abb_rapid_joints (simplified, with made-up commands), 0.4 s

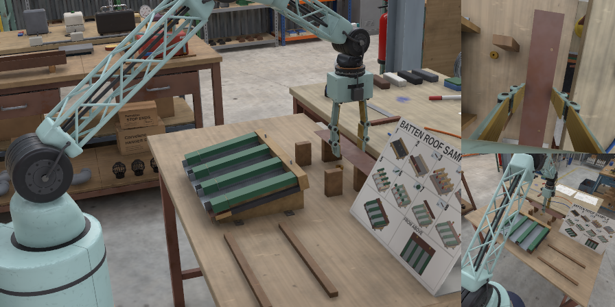R joints 34 49 75 0 56 -78, 803 -527 86, 0 0 -100, 69 -72 0, 71. Torso joints 34. Base. Camera -902 -1069 816, 80 46 -38, 47 -88 -6
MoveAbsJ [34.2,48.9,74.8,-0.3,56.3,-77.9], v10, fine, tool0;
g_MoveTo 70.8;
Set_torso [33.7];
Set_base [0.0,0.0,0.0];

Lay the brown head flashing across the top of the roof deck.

MoveAbsJ [34.1,46.2,75.3,-0.2,58.4,-77.8], v100, fine, tool0;
g_MoveTo 61.7;
Set_base [-0.1,-0.1,0.0];
